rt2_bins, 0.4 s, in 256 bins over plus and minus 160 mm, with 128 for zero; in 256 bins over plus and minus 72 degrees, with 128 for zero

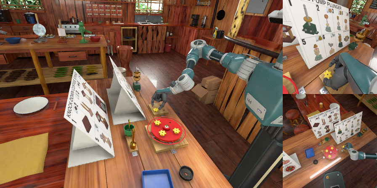R 517 -166 62, 28 30 -91, 76 -65 2, 25, tips 15 19 124, 15 75 126, 6 44 75, -10 40 66, -21 39 59. Base. Camera 587 576 593, 3 -85 -52, -100 -6 4

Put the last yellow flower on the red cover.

0 128 125 106 128 128 127 189 128 128 128 128 128 128 128 128 128 128 128 128 128 128 128 128 128 128
